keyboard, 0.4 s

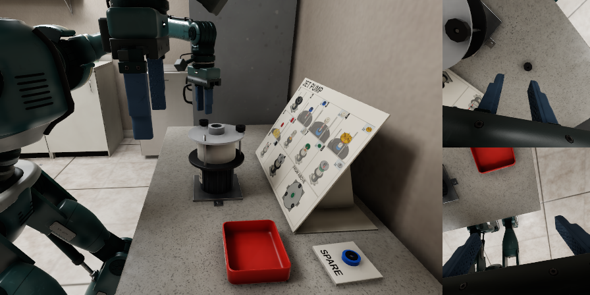R -91 100 345, 0 100 1, 7 1 -100, 110. L -50 215 797, 0 100 0, -57 0 82, 37. Base. Camera 404, 0 40 92, 100 0 0

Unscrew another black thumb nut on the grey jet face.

L> d2 r18 s67 e47
